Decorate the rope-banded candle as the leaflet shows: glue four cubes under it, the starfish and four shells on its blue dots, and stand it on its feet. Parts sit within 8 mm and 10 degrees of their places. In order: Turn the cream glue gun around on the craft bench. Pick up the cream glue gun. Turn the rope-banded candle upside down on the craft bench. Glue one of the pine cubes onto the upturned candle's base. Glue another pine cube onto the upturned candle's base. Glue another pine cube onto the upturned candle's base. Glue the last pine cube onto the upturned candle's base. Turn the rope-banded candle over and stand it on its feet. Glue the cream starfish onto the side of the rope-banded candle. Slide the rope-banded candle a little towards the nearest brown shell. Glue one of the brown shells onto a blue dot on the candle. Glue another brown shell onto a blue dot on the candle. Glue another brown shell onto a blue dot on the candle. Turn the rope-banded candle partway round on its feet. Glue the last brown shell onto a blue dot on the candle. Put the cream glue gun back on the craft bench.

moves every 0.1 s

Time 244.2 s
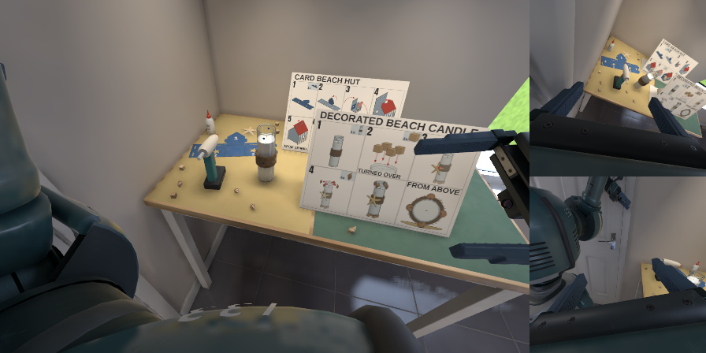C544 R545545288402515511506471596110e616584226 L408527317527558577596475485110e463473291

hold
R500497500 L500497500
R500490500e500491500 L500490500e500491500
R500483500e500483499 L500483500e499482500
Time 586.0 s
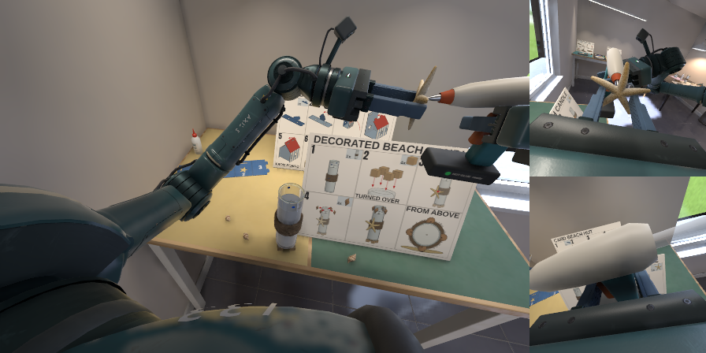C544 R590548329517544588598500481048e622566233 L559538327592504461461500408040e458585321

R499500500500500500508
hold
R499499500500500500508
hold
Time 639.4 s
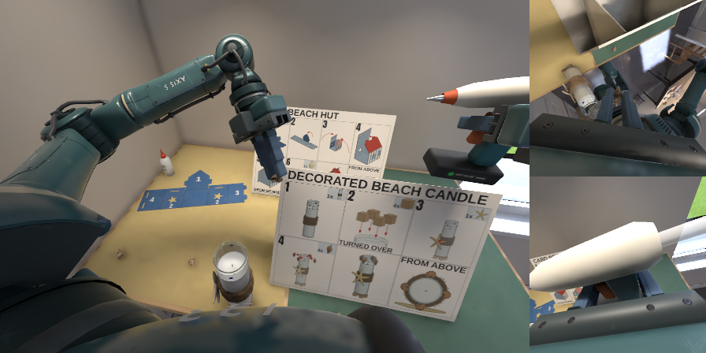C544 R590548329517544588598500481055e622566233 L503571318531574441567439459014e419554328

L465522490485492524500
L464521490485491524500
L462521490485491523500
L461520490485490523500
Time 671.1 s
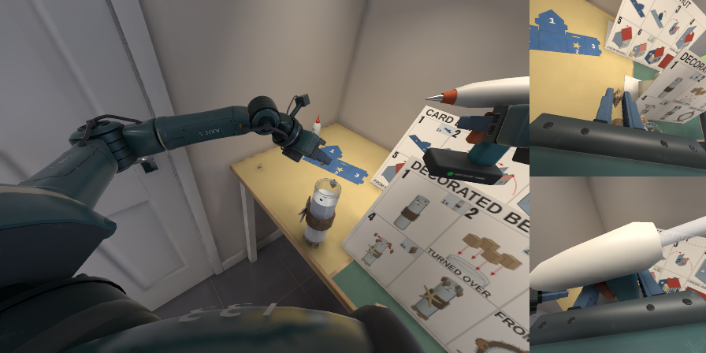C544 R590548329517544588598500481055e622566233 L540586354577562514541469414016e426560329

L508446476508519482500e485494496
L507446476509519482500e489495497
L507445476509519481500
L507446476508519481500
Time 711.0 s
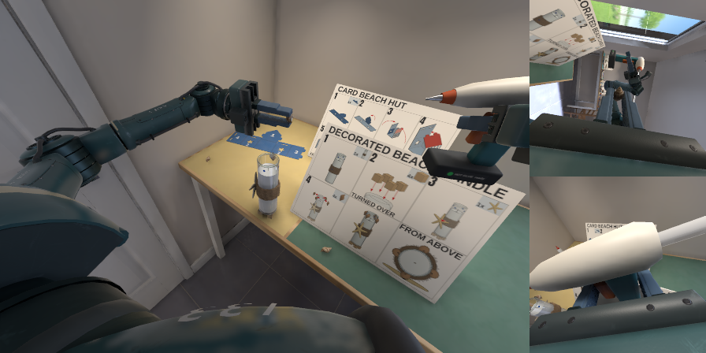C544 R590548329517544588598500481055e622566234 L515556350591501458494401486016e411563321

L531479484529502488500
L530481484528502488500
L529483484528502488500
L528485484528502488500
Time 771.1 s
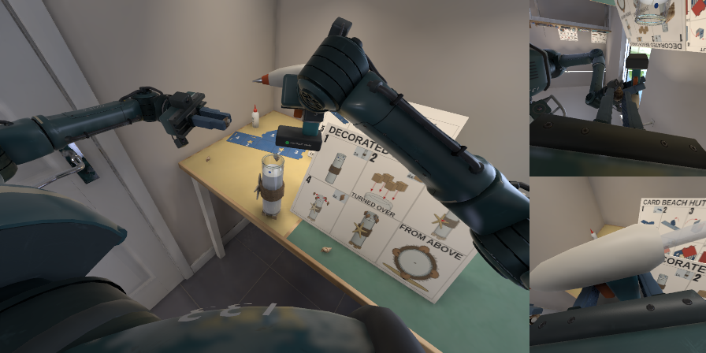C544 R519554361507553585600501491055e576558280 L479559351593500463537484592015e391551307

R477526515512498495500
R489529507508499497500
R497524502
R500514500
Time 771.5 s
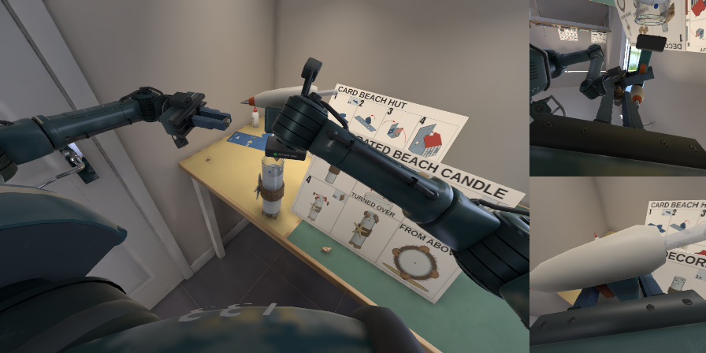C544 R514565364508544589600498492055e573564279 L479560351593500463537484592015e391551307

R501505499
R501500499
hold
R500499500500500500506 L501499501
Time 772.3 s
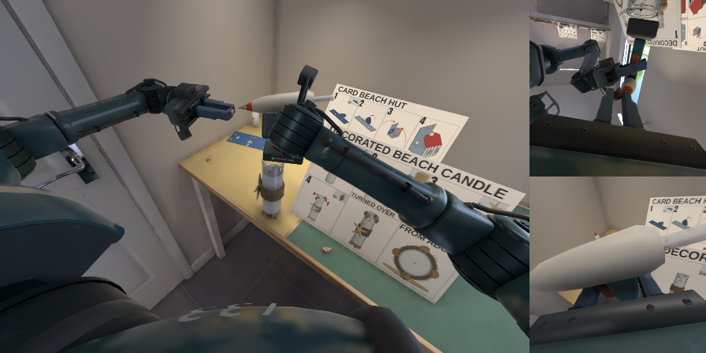C544 R513567363508544589600498492054e572565279 L482556357593499462537487592015e394552311

R497502499 L507493508
hold
hold
R499499499500500500490
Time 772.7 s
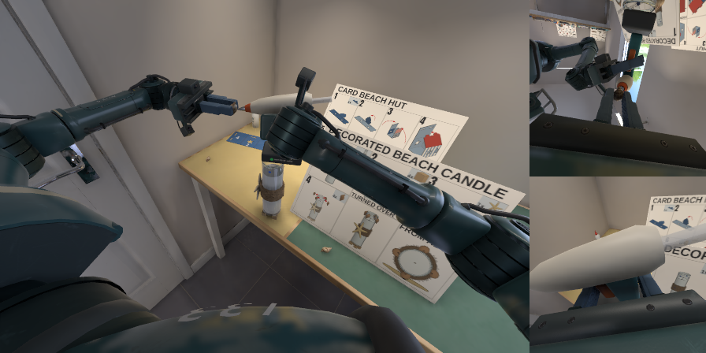C544 R512567363508544589600498492054e572566279 L483555358593499463537488592015e396552313

hold
hold
hold
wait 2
R499500499501499500508
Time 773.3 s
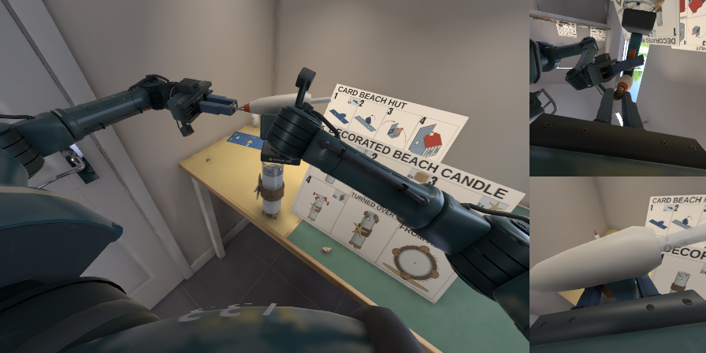C544 R512568363508544589600498491048e571566279 L483555358593499463537488592015e396552312

R498501499
R499503500500500500508
R500503500500500500508
R500502500500500500508
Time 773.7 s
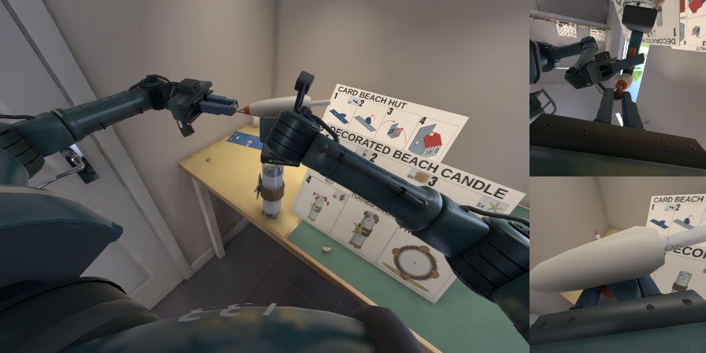C544 R512569363508543590600498492052e572566279 L483555358593499463537488592015e396552313

R500502499
R500503499500500500508
R500499500
R501498500500500500508
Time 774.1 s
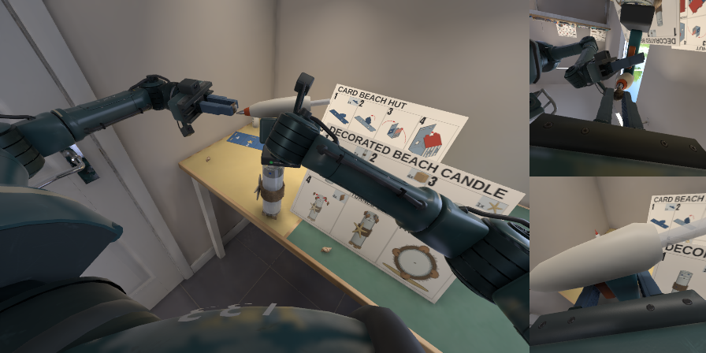C544 R512569363508543590600498492054e572567279 L483555358593499463537488592015e396552313

hold
R500499500500500500508
hold
hold
hold
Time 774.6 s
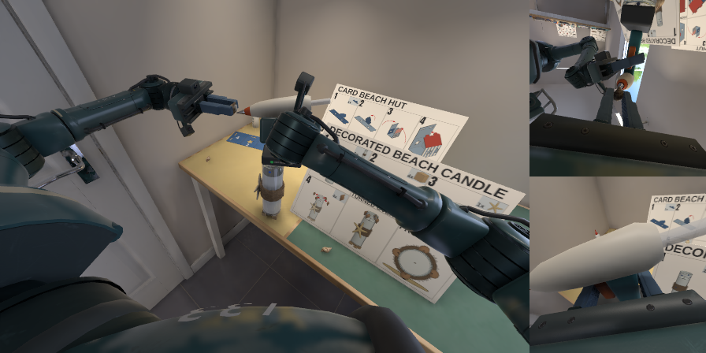C544 R512569363508543590600498492054e572566279 L483555358593499463537488592015e396552313

R500499499
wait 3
R500500500 L499515502
L498530504
R500501500 L500542506
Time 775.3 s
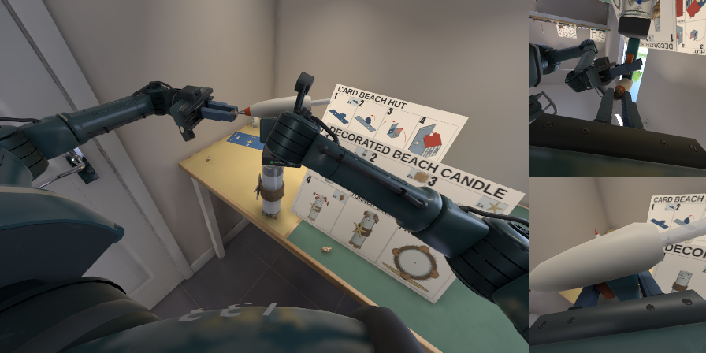C544 R512569363508543590600498492054e572567279 L483561359593499463537488592015e397554313

L503547506
L508550505501500501500
L512549503
L518546500
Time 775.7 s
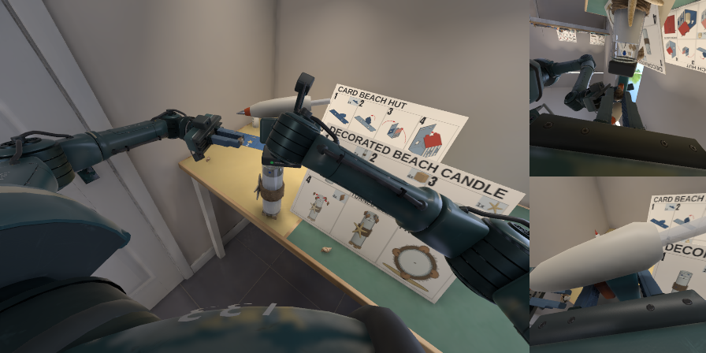C544 R512569363508543590600498492054e572567279 L485581361593499463537487592015e403562316

L524540497
L526527494
L523513493
L514504494
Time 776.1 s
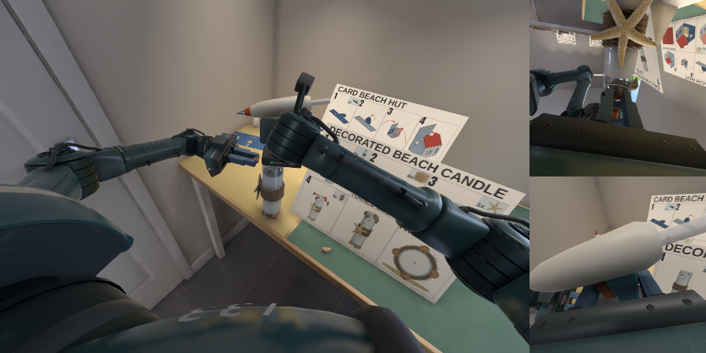C544 R512569363508543590600498492054e572567278 L495593359593500463537488592015e409568318

L507500497
L504499499
L504499499
L503500499
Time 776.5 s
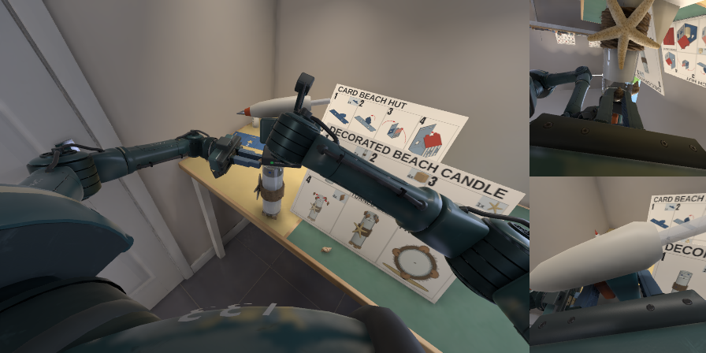C544 R512569363508543590600498492054e572567279 L498593359593500463537488592015e409569318

R500500500500500500508
L501500499
hold
R499500500500500501508 L501500499
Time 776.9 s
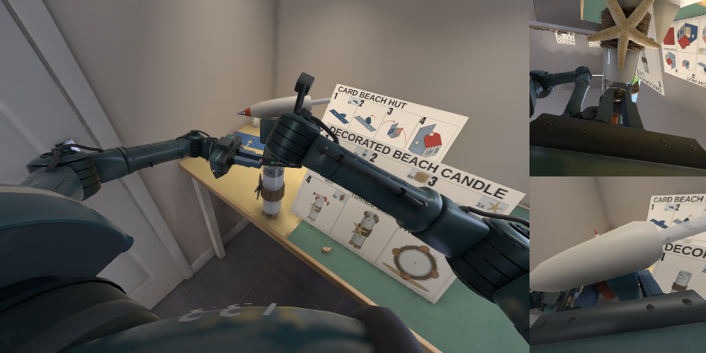C544 R512569363508543590600498492055e572567279 L498593358593500463537488592015e409569318

hold
L502500500
R499500500500500500508
hold
hold
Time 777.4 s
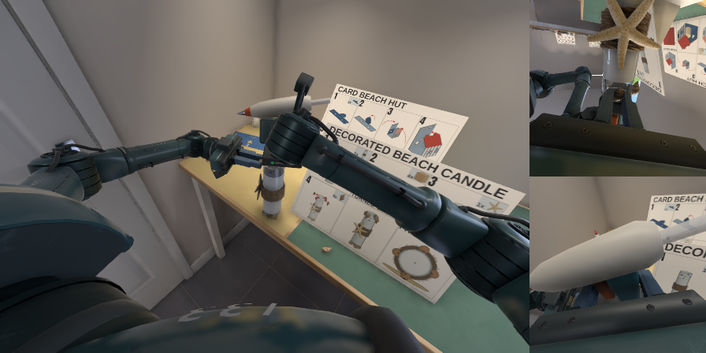C544 R512569363508543590600498492056e572567279 L498593358593500463537488592015e410569318

L502500499
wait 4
L502500499
hold
hold
hold
L502499499
hold
hold
hold
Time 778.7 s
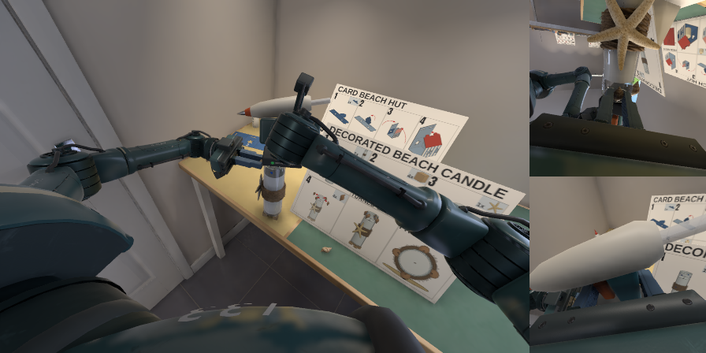C544 R512569363508543590600498492056e572567279 L499593358593500463537488592015e410569318

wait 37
L501500500
hold
hold
hold
hold
hold
hold
hold
hold
hold
hold
hold
hold
hold
hold
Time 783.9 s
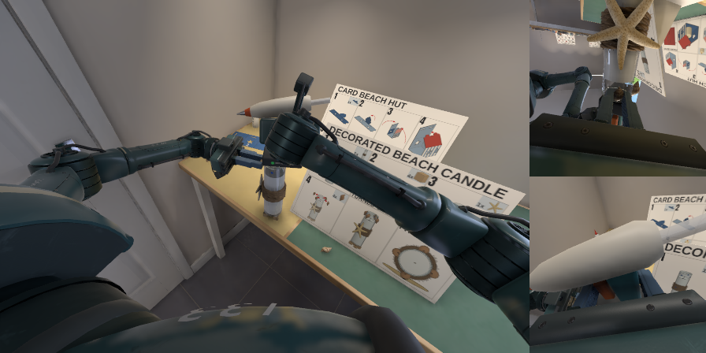C544 R512569363508543590600497492056e572567279 L499593358593500463537488592015e410569318

hold
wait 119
R500497499
R500494499
R500491500500500501500 L499500500
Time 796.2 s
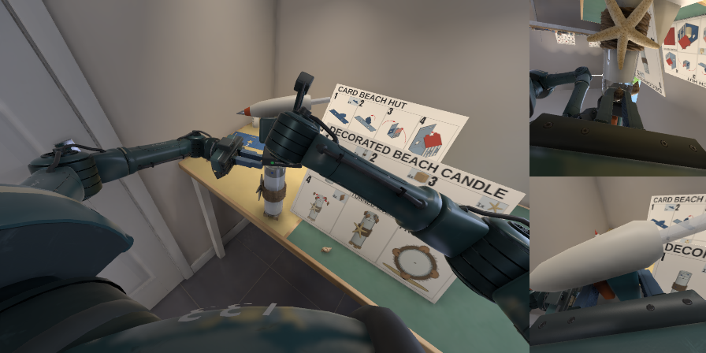C544 R512568363508544590600498492056e572566279 L499593358593500463537488592015e410569318

R500491500 L498500500
L497500501
R500497500 L497500501
L497500501
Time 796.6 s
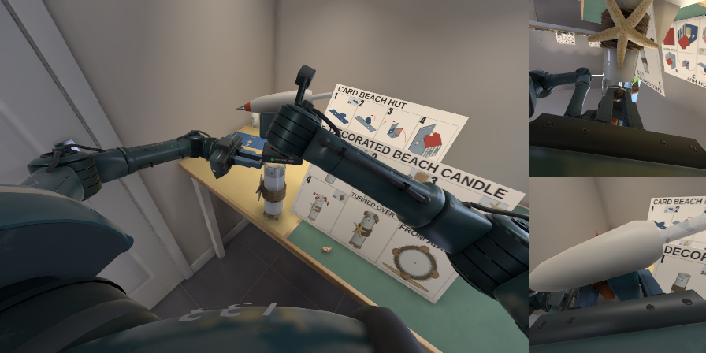C544 R512566363508544590600498492056e571565279 L498593358593500463537488592015e410569318

L497500501
L498500501
hold
hold
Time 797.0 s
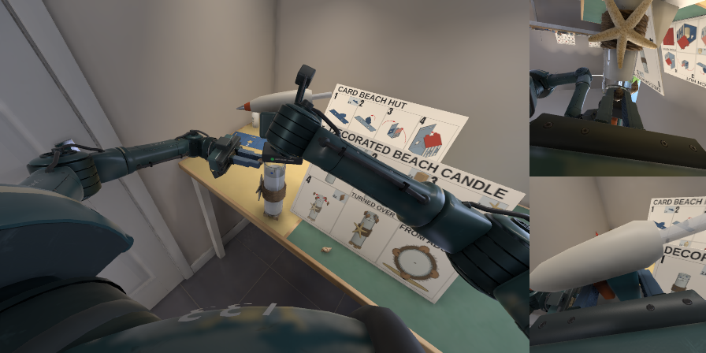C544 R512566363508544590600498492056e571565279 L497593359593500463537488592015e409569318

hold
R500503499
R500506499
R500506500
R500505500 L501499499
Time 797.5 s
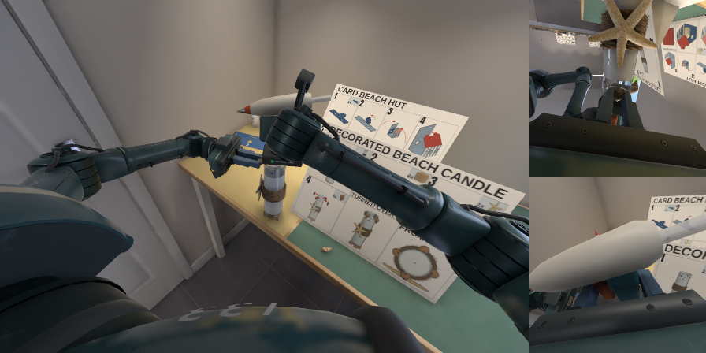C544 R512568363508543590600498492056e572566279 L497593359593500463537488592015e409569318

hold
R500502499 L502500499
L503500499
L503500498
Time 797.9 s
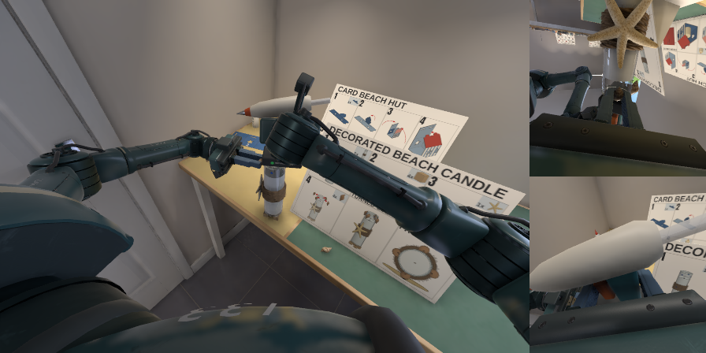C544 R512569363508543590600498492056e572567279 L498593358593500463537488592015e410569318

L503500499
L502500499
L502500499
R500500500 L502500499
